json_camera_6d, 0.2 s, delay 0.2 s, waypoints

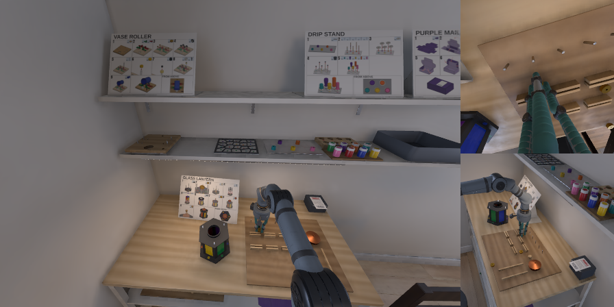R 187 487 989, 0 89 46, 91 -18 36, 24. Base. Camera 918, 0 -88 -47
{"arm": {"position": [0.187, 0.487, 0.989], "rotation": [-0.406, -0.420, 0.812, 0.914, -0.184, 0.362], "gripper": 0.024}, "base": [0.000, 0.000, 0.000]}

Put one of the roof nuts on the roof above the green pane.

{"arm": {"position": [0.187, 0.469, 0.980], "rotation": [-0.406, -0.420, 0.811, 0.914, -0.184, 0.362], "gripper": 0.014}, "base": [0.000, 0.000, 0.000]}
